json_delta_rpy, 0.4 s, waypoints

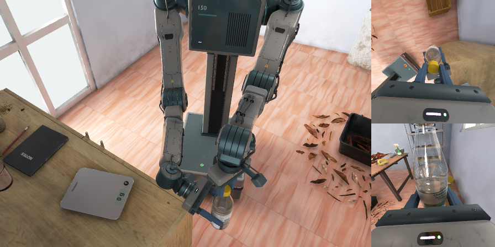R 809 85 86, 33 91 -26, 94 -34 0, 62. L 807 78 230, 0 0 -100, 74 -67 0, 31. Camera 1256 47 982, -66 -12 -74, -18 98 0

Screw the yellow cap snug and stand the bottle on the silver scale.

{"right": {"position": {"x": -0.4, "y": 0.1, "z": 1.8}, "rotation": {"roll": 0.0, "pitch": -0.4, "yaw": 0.0}, "grip": 0.55}, "left": {"position": {"x": -0.7, "y": -0.4, "z": -1.8}, "rotation": {"roll": -0.1, "pitch": 0.0, "yaw": -29.2}, "grip": 0.23}}
